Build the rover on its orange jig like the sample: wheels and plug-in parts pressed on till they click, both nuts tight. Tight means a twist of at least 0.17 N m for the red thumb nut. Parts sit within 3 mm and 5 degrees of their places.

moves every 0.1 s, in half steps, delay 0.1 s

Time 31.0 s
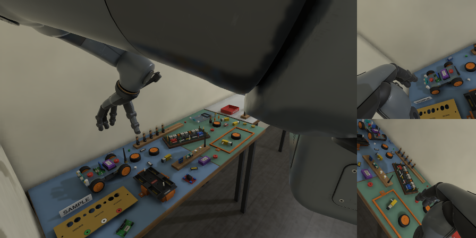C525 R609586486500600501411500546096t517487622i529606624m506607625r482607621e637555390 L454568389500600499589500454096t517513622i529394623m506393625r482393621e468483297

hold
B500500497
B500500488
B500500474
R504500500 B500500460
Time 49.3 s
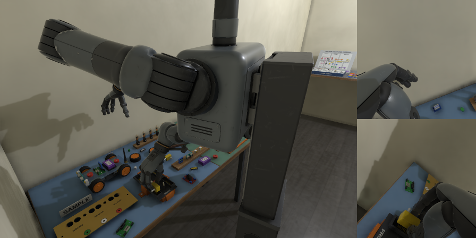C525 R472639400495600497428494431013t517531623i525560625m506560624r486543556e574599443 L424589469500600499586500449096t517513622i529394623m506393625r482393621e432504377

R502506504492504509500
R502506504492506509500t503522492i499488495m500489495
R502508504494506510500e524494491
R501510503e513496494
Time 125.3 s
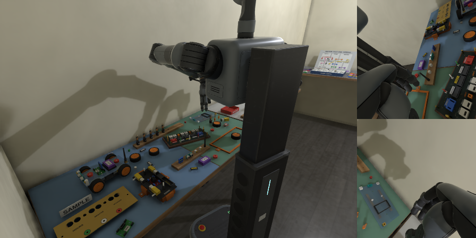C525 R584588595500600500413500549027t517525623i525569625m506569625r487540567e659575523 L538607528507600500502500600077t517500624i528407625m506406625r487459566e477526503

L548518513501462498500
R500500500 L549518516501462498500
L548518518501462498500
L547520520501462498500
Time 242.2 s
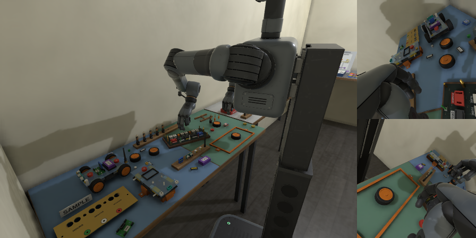C525 R580625543500600500440500420031t517514609i527579610m506544575r487540567e664559518 L505623496500600500541500591038t517481623i526426625m506426624r487460567e500529448

L518500516500462500500
L520500517500464500500e513536501
L519498519503464499500e508544498
L518500516503462499500e511538502
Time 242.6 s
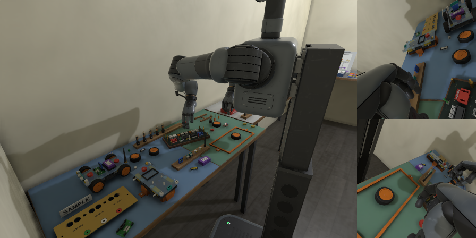C525 R581625543500600500440500420031t517514609i527579610m506544575r487540567e664559518 L510623500500600500514500599038t517481623i526426625m506426624r487460567e504535450

L517500518500462500500e520528505
L519500519500462500500
L520500517500462500500
L518500516500464500500
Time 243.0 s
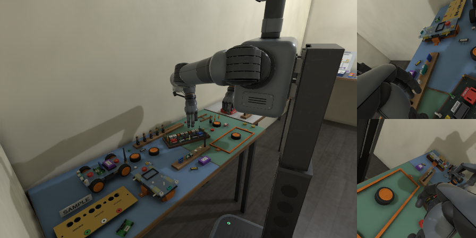C525 R580625543500600500440500420031t517514609i527579610m506544575r487540567e664559518 L514623504500600500485500599038t517481623i526426625m506426624r487460567e507542451

L518500516500464500500
L517500518500462500500
L519500519500462500500
L520502517503462499500
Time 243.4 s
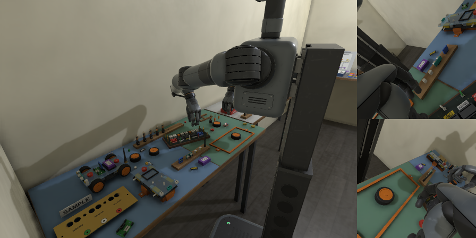C525 R580625543500600500440500420031t517514609i527579610m506544575r487540567e664559518 L518623508500600499458501591038t517481623i526426625m506426624r487460567e512546453

L520502517503464499500
L517500518500462500500
L517500518500462500500
L518502516500464500500
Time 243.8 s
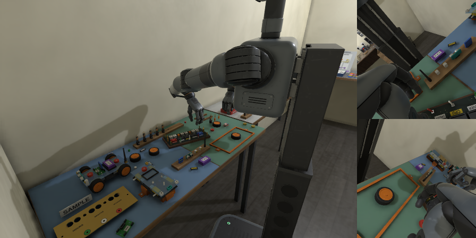C525 R580625543500600500440500420031t517514609i527579610m506544575r487540567e664559518 L522623512500600500434500575038t517481623i526426625m506426624r487460567e514548453

L518502516501464498500e490502496
L519502519501462498500e487498494
L517502518500462500500e487502490
L518502516500462500500
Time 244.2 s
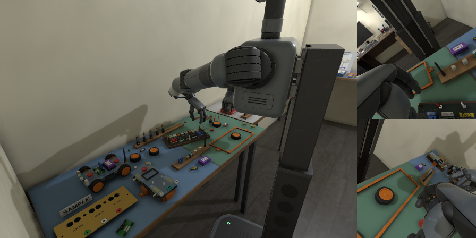C525 R580625543500600500440500420031t517514609i527579610m506544575r487540567e664559518 L526624515500600500416500554038t517481623i526426625m506426624r487460567e513549452

L518504516500462500500
L517504518503462499500
L519502519503464499500
L518502516501464498500
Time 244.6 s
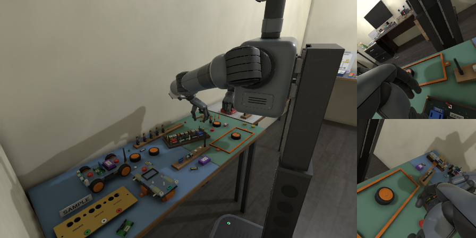C525 R581625543500600500440500420031t517514609i527579610m506544575r487540567e664559518 L530625519500600500404500529038t517481623i526426625m506426624r487460567e509550449

L520504517500462500500
L517506518500462500500
L520506517501464498500
L518506516501462498500
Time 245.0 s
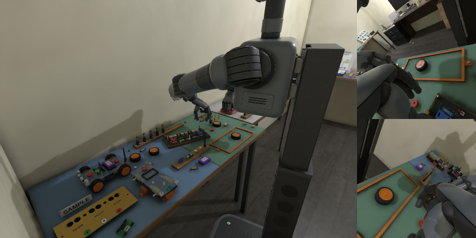C525 R581625543500600500440500420031t517514609i527579610m506544575r487540567e664559518 L534626523500600500400500501038t517481623i526426625m506426624r487460567e506552446

L518506516500462500500
L517506518500462500500
L520508517501464498500
L520508517503464499500
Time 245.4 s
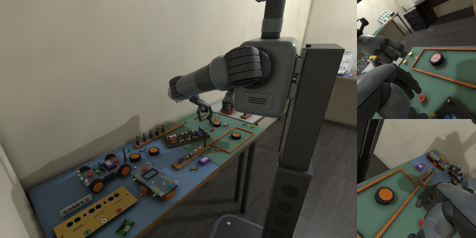C525 R580625543500600500440500420031t517514609i527579610m506544575r487540567e664559518 L538627527500600499404500473038t517481623i526426625m506426624r487460567e503553443

L518508516502462501500
L518510516500462500500
L517512518501464498500
L519512519501464498500
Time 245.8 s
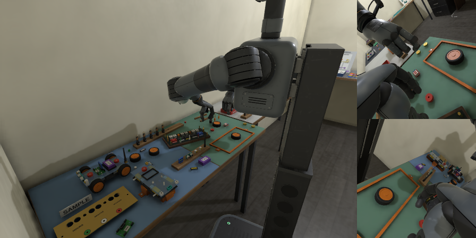C525 R580625543500600500440500420031t517514609i527579610m506544575r487540567e664559518 L542630531500600500415500447038t517481623i526426625m506426624r487460567e501554441

L520516517500462500500
L520518517500462500500
L518522516500462500500e508496510
L520526517500464500500
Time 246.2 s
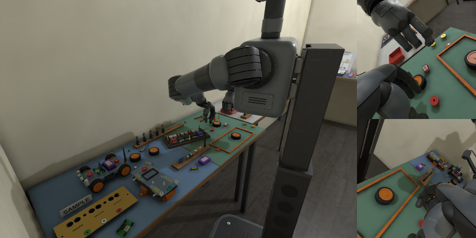C525 R581625543500600500440500420031t517514609i527579610m506544575r487540567e664559518 L546633535500600500433500426038t517481623i526426625m506426624r487460567e501553442

L520534517500464500500e522500518
L517542515502466501500e525508516
L513546510503476499500e527524510
L507542507501486498500e526534500
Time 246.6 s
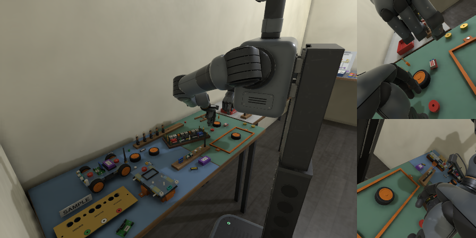C525 R581625543500600500440500420031t517514609i527579610m506544575r487540567e664559518 L550641538500600500454500411038t517481623i526426625m506426624r487460567e506553446

L502526501e515524498
L500510500e506508499
L500500500
hold
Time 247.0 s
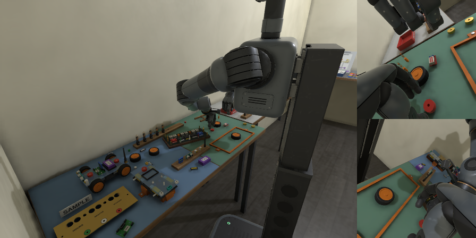C525 R580625543500600500440500420031t517514609i527579610m506544575r487540567e664559518 L550646539500600500458500409038t517481623i526426625m506426624r487460567e509558446

L501500498
L506514494e506514494
L512526489498500499500e514528490
L511528490e516534489
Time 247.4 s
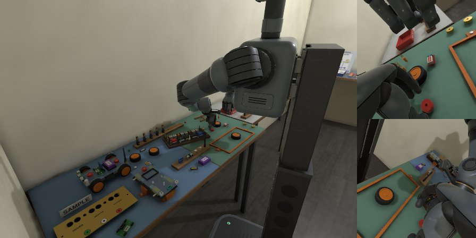C525 R581625543500600500440500420031t517514609i527579610m506544575r487540567e664559518 L551648538500600500458500409038t517481623i526426625m506426624r487460567e510559445

L503526495497500501500e517528492
L499516497
L500506500
hold
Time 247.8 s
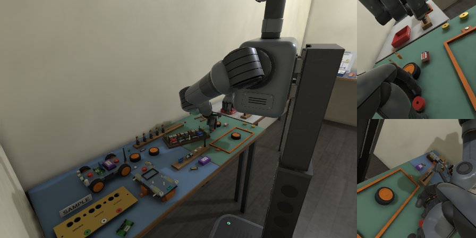C525 R581625543500600500440500420031t517514609i527579610m506544575r487540567e664559518 L552652537501600498458499409038t517481623i526426625m506426624r487460567e513565444

hold
Lt500497500i500503500m500502500
Lt500492500i499509500m500508500
Lt500488500i499512500m500511500
Lt500489500i499509499m500511500
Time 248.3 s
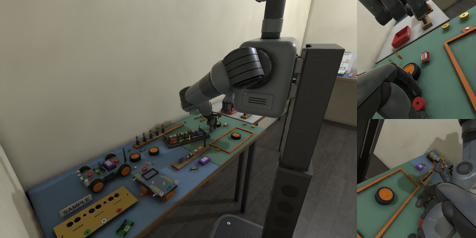C525 R581625543500600500440500420031t517514609i527579610m506544575r487540567e664559518 L552652537501600499458499409028t517476623i526431625m506431624r487460567e513565444

Lt500497500i499507499m500505500
Lt500501500i500503500m500499500
Lt502481494i499511497m500508496r500500498
Lt505462482i498520492m500518491r500500497
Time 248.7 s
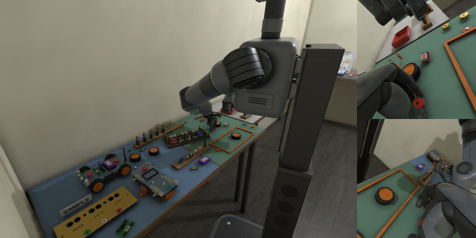C525 R581625543500600500440500420031t517514609i527579610m506544575r487540567e664559518 L552652537501600498458499409019t516472624i525436625m506436624r487460567e513565444

Lt508451470i498528487m500524487r500500497
Lt508454472i498527487r500500497
Lt509455473i498528487r500500497
Lt509458476i498526488m500523488r500500497
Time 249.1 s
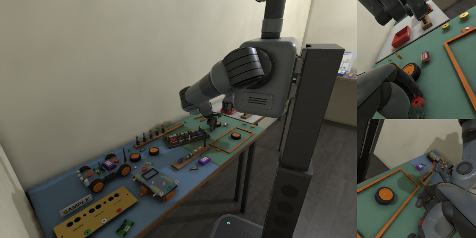C525 R581625543500600500440500420031t517514609i527579610m506544575r487540567e664559518 L552652537501600498458499409014t515467622i525437625m506437624r487460563e513565444

Lt508462480i498523490m500520490r500500497
Lt507468485i498520492m500517492r500500497
Lt506472489i499518494m500515494e504514490
L500500500t505474490i499516494m500514494r500499498e509530482
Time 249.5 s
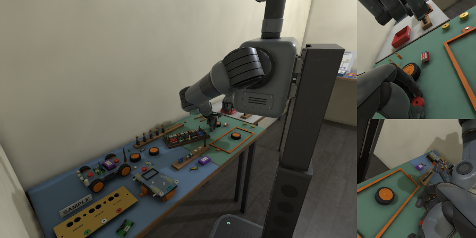C525 R581625543500600500440500420031t517514609i527579610m506544575r487540567e664559518 L552652537501600499457499410015t516468623i525437625m506437624r487460559e513565444

Lt505475491i499515495m500513495e514536478
Lt504476491m500511495r500499499e518536478
Lr500499499e520534479
L499500502t504475490m500512495r500499499e524532480
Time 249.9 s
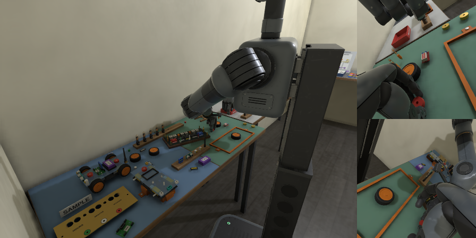C525 R580625543500600500440500420031t517514609i527579610m506544575r487540567e664559518 L553652537501600498457499410015t517469623i525437625m506438624r487459557e516572439

Lt504471488i499517494m500513494r500499499e529532480
L498500499502498501500t504470487i499518493m500514493e524530484
L498500499t504469487i498519493e512516489
L498500499500500500500
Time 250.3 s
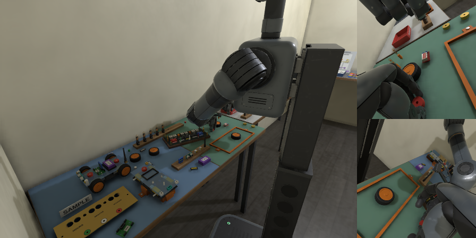C525 R581625543500600500440500420031t517514609i527579610m506544575r487540567e664559518 L552652537501600499458499409015t517469623i525437625m506438624r486458556e521578435

Lt505468486m500515493
hold
Lt505469487m500514494
L500484500e486492500
L500460500t505470487i499517493e463478503
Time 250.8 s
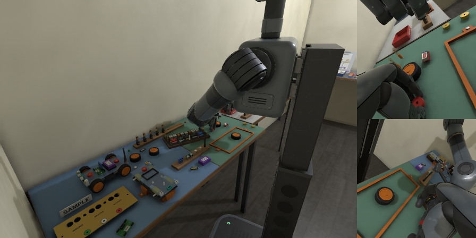C525 R580625543500600500440500420031t517514609i527579610m506544575r487540567e664559518 L552652537501600499458499409015t517469623i525437625m506438624r486458556e522579435

L490436494500498500500t505471488i499517494e441466496
L476418482500496500500e434470480
L455416467500494500500
L437426454500492500500
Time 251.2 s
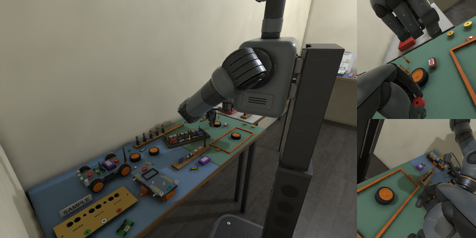C525 R581625543500600500440500420031t517514609i527579610m506544575r487540567e664559518 L550640535500600499459499409015t517469623i525437625m506438624r486458556e511573433

L426442442500490500500t504472489m500513495
L421458434498488499500
L420470429498488499500e465512412
L420478424500490500500t503473489i499516494m500512494e474516406
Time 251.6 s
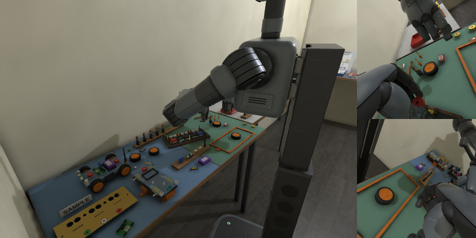C525 R580625543500600500440500420031t517514609i527579610m506544575r487540567e664559518 L535627524500600500466500406015t517469623i525437625m506438624r486458556e497571419

L423486419500492500500t503474490
L424490417498492499500t503475490
L426492414498490499500t504474490m500512495
L430496412499492502500t504473489
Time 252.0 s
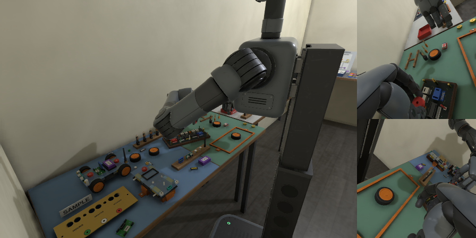C525 R580625543500600500440500420031t517514609i527579610m506544575r487540567e664559518 L519623507500600500473500404015t517469623i525437625m506438624r486458556e491572399

L435498412499492502500t504472488i499517494m500513494
L437498409500492500500e494472407
L441500406498492499500
L443502406498494499500
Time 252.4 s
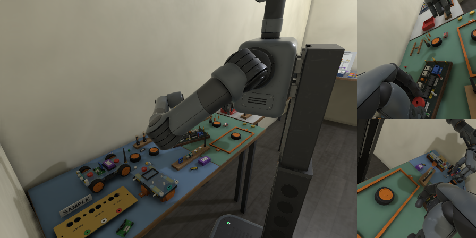C525 R580625543500600500440500420031t517514609i527579610m506544575r487540567e664559518 L504622488500600500479500402015t517469623i525437625m506438624r486458556e489568378

L447504403500494500500t504471488
L451502401500492500500t504470488
L456504400500492500500i499518493m500514493
L460506397500494500500
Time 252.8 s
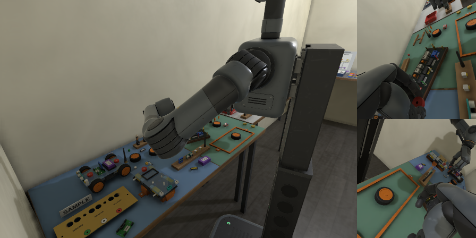C525 R580625543500600500440500420031t517514609i527579610m506544575r487540567e664559518 L493623467500600500484500401015t517469623i525437625m506438624r486458556e492560358

L464508395497494501500
L470508394497494501500
L475508393500492500500
L481510391500492500500
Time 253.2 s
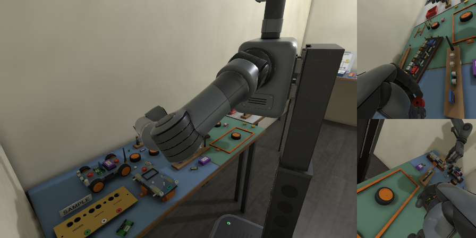C525 R580625543500600500440500420031t517514609i527579610m506544575r487540567e664559518 L485624444500600500489500401015t517469623i525437625m506438624r486457556e500550341

L488514391500492500500
L492516391500492500500
L498522393500492500500
L503526396499490502500
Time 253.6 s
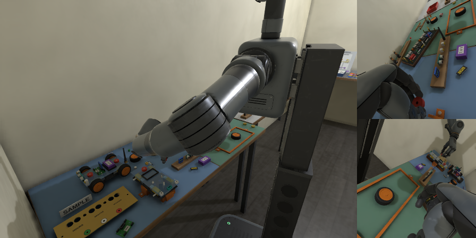C525 R580625543500600500440500420031t517514609i527579610m506544575r487540567e664559518 L482626421500600501495501400015t517469623i525438625m506438624r486458556e511536328

L505532416497492501500
L506536445498494499500
L504528472
hold
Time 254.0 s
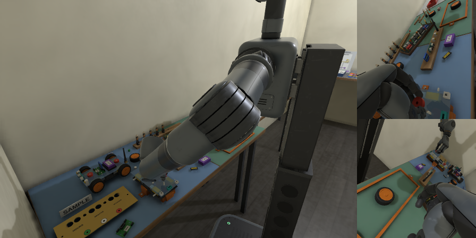C525 R581625543500600500440500420031t517514609i527579610m506544575r487540567e664559518 L483632403500600500500500400015t517469623i525438625m506438624r486458556e520532323

hold
hold
hold
L498504499499500497500
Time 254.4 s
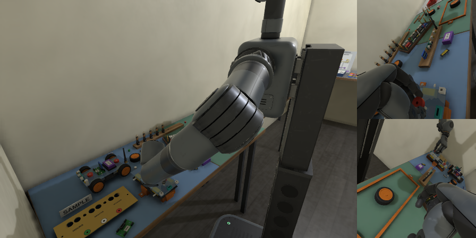C525 R580625543500600500440500420031t517514609i527579610m506544575r487540567e664559518 L483634402500600500501500400015t517469623i525438625m506438624r486458556e521532323

L496510500501500494500
L497510501
L500510500
L500510500
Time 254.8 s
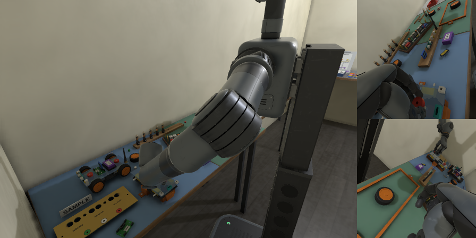C525 R580625543500600500440500420031t517514609i527579610m506544575r487540567e664559518 L483635402503600501501501400015t517469623i525438625m506438624r486458556e520535323

L502508501
L501508498
L500510500
L500508500
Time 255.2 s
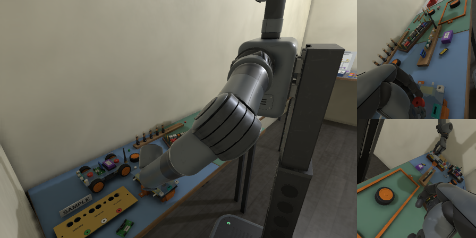C525 R581625543500600500440500420031t517514609i527579610m506544575r487540567e664559518 L483637402503600501501501400015t517469623i525438625m506438624r486458556e521537323

hold
L501502498
hold
hold
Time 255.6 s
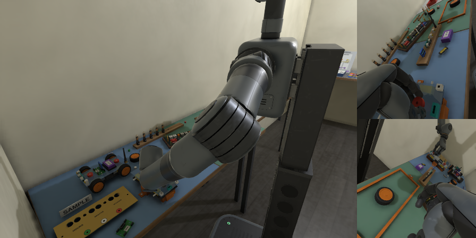C525 R580625543500600500440500420031t517514609i527579610m506544575r487540567e664559518 L483638402503600501501501400015t517469623i525438625m506438624r486458556e521538324

hold
L500500500500548500500
L500500500498596499500
L500500500498616499500
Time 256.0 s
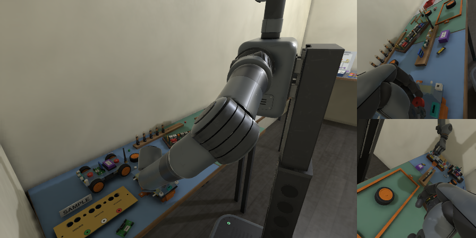C525 R581625543500600500440500420031t517514609i527579610m506544575r487540567e664559518 L483639402502600500488501401015t516469623i525438625m506438624r486458556e519540324

L500502500498618499500
L500500500498618499500
L500500500497610501500t505469487
L500500500497568501500
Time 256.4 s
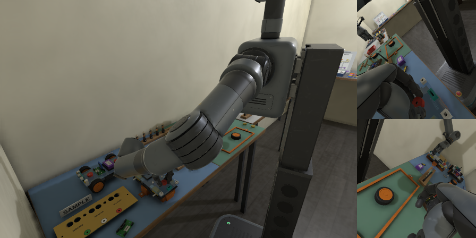C525 R580625543500600500440500420031t517514609i527579610m506544575r487540567e664559518 L482639402502600498416501445015t516469623i525438625m506438624r486458556e507550335

L500500500498524499500
hold
hold
hold
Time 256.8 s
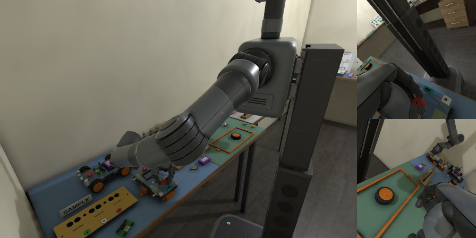C525 R581625543500600500440500420031t517514609i527579610m506544575r487540567e664559518 L482638402502600497404501473015t517469623i525438625m506438624r486458556e502552340

hold
Lt502483495i499509497m500507497
Lt499500500i500501500m500501500
Lt500501500i500499500m500499500
Lt500501500i500498500m500498500
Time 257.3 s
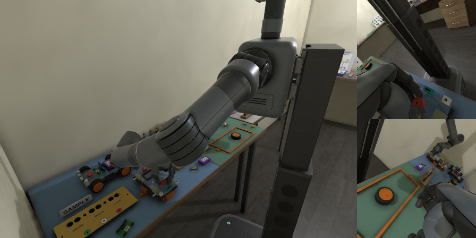C525 R580625543500600500440500420031t517514609i527579610m506544575r487540567e664559518 L482638402502600497404501473018t516471624i525437625m506437624r486458556e502552340

Lt500501500i500498500m500498500
Lt500502500i500498500m500497500
Lt501506500i501495500m500493500r500501504
Lt501504500m500494500r500502506
Lm500497501r500502507
Lr500501505
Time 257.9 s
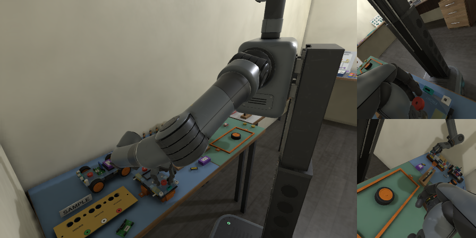C525 R580625543500600500440500420031t517514609i527579610m506544575r487540567e664559518 L482639402502600497404501473029t517476624i526431625m506430624r487459560e502552340

L500496500m500501500r500500504
L500488500
L500482500502478501500r500500502
L500476500505434503500
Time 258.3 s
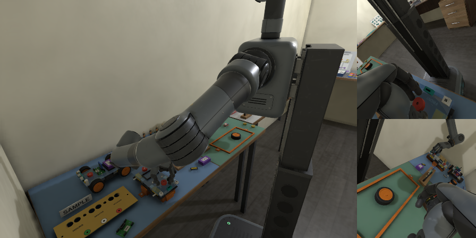C525 R580625543500600500440500420031t517514609i527579610m506544575r487540567e664559518 L482637402502600497404501473030t517477624i526430625m506430625r487460566e502551340

L501480498506404506500
L502490497504394505500
L501496498503392502500
L500498500503392499500
